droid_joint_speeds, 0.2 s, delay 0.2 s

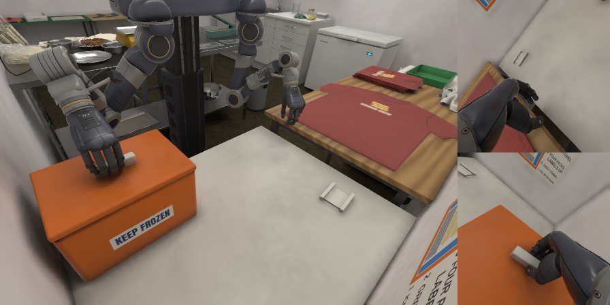R joints 102 46 -45 111 68 -102 -21, 321 -467 222, 3 2 -100, 100 5 3, 16, tips 15 28 124, 21 59 126, 4 59 125, -13 58 122, -28 58 109. L joints 45 -3 -25 133 21 -106 -33, 332 221 112, -9 4 -100, -92 39 10, 35, tips 15 -21 125, 24 -72 125, 6 -72 125, -10 -41 66, -21 -39 59. Torso joints 597. Base. Camera 799 -543 597, -57 54 -62, 66 75 5

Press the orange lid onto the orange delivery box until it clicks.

[0.02, -0.07, -0.01, 0.00, -0.03, 0.04, -0.05, 0.99, 0.000, 0.000, 0.000, 0.000, 0.000, 0.000, 0.000, 0.000, 0.000, 0.000, 0.000, 0.000, 0.000, 0.000, 0.000, -0.01, 0.00, -0.01, 0.00, -0.01, 0.00, 0.01, 0.63, 0.000, 0.000, 0.000, 0.000, 0.000, 0.000, 0.000, 0.000, 0.000, 0.000, 0.000, 0.000, 0.000, 0.000, 0.000, 0.000, 0.000, 0.000, 0.00]
